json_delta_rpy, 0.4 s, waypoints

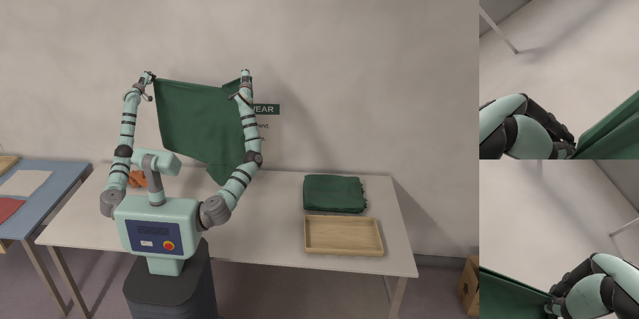R 698 -276 766, 95 2 -30, 30 1 95, 0, tips 14 34 105, 18 41 105, 4 36 104. L 737 237 739, 93 -20 -30, -29 7 -95, 0, tips 12 -30 105, 18 -43 106, 3 -41 107. Base. Camera -1072 -588 1449, 82 17 -55, 17 -98 -6

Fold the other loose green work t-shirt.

{"right": {"position": {"x": 12.8, "y": -15.9, "z": 21.1}, "rotation": {"roll": 0.6, "pitch": -2.3, "yaw": -1.0}, "thumb": {"thumb_x": 5.4, "thumb_y": 40.2, "thumb_z": -27.7}, "index": {"index_x": -5.1, "index_y": -28.9, "index_z": -19.1}, "middle": {"middle_x": 1.5, "middle_y": -11.6, "middle_z": -8.5}}, "left": {"position": {"x": 13.4, "y": -14.5, "z": 23.8}, "rotation": {"roll": -0.3, "pitch": -2.3, "yaw": 0.8}, "thumb": {"thumb_x": 6.7, "thumb_y": -42.3, "thumb_z": -26.3}, "index": {"index_x": -3.2, "index_y": 27.1, "index_z": -17.3}, "middle": {"middle_x": 1.7, "middle_y": 16.7, "middle_z": -11.2}}}
